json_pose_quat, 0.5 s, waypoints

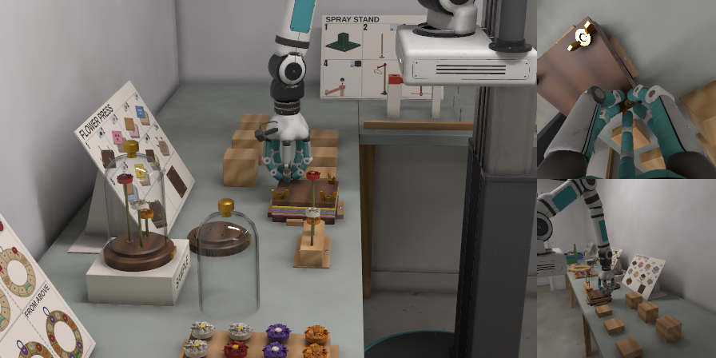R 422 169 74, 0 0 -100, 4 -100 0, 23, tips 0 -19 147, 18 -9 147, 11 15 146, -11 17 147, -18 -6 146. Base. Camera 293 1940 730, 9 -93 -35, -100 -9 -1
{"arm": {"position": [0.422, 0.169, 0.074], "rotation": [0.001, 1.000, 0.020, 0.002], "gripper": 0.023, "thumb": [0.000, -0.019, 0.147], "index": [0.018, -0.009, 0.147], "middle": [0.011, 0.015, 0.146], "ring": [-0.011, 0.017, 0.147], "little": [-0.018, -0.006, 0.146]}, "base": [0.000, 0.000, 0.000]}

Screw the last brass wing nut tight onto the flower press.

{"arm": {"position": [0.426, 0.171, 0.074], "rotation": [0.001, 0.954, -0.301, 0.002], "gripper": 0.009, "index": [0.019, -0.004, 0.147], "ring": [-0.011, 0.012, 0.145]}}
